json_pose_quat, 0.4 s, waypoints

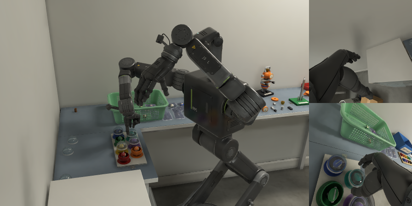R 290 -339 73, 0 -1 -100, -71 -71 0, 67, tips 14 6 124, 24 88 126, 6 88 125, -10 41 65, -22 39 59. L 484 198 517, 0 0 -100, -100 0 0, 96, tips 15 12 123, 21 -106 124, 4 -106 125, -13 -107 122, -28 -104 102. Base. Camera 1013 1034 952, -49 -76 -42, -84 54 0
{"right": {"position": [0.290, -0.339, 0.073], "rotation": [0.003, 0.923, -0.384, 0.004], "gripper": 0.067, "thumb": [0.014, 0.006, 0.124], "index": [0.024, 0.088, 0.126], "middle": [0.006, 0.088, 0.125], "ring": [-0.010, 0.041, 0.065], "little": [-0.022, 0.039, 0.059]}, "left": {"position": [0.484, 0.198, 0.517], "rotation": [0.001, 0.708, -0.707, 0.000], "gripper": 0.096, "thumb": [0.015, 0.012, 0.123], "index": [0.021, -0.106, 0.124], "middle": [0.004, -0.106, 0.125], "ring": [-0.013, -0.107, 0.122], "little": [-0.028, -0.104, 0.102]}, "base": [0.000, 0.000, 0.000]}

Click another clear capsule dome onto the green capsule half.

{"right": {"position": [0.430, -0.420, 0.095], "rotation": [0.001, 0.982, -0.188, -0.001], "gripper": 0.068, "thumb": [0.015, 0.006, 0.124], "ring": [-0.010, 0.041, 0.066]}, "left": {"position": [0.484, 0.198, 0.516], "rotation": [0.001, 0.707, -0.707, 0.000]}}
